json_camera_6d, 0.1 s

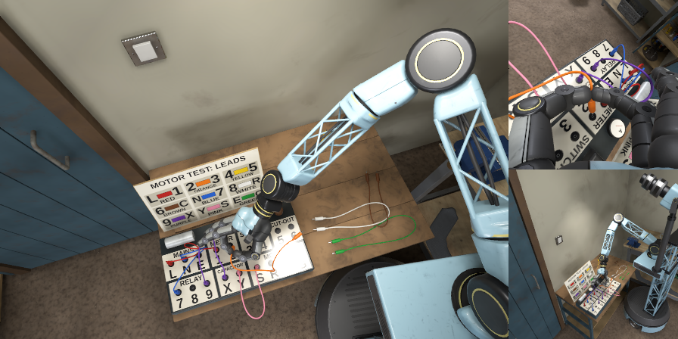R -71 259 975, -52 77 38, -83 -55 -1, 0, tips 0 -14 158, 30 95 176, 0 6 162, -30 95 176. Camera 1172, -6 -42 -91
{"arm": {"position": [-0.071, 0.259, 0.975], "rotation": [-0.202, 0.324, -0.924, -0.833, -0.553, -0.012], "gripper": 0.000, "thumb": [0.000, -0.014, 0.158], "index": [0.030, 0.095, 0.176], "middle": [0.000, 0.006, 0.162], "ring": [-0.030, 0.095, 0.176]}}

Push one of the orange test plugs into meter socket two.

{"arm": {"position": [-0.081, 0.273, 1.007], "rotation": [-0.179, 0.286, -0.941, -0.817, -0.576, -0.020], "gripper": 0.000, "thumb": [0.000, -0.008, 0.154], "index": [0.030, 0.095, 0.176], "middle": [0.000, -0.006, 0.154], "ring": [-0.030, 0.095, 0.176]}}
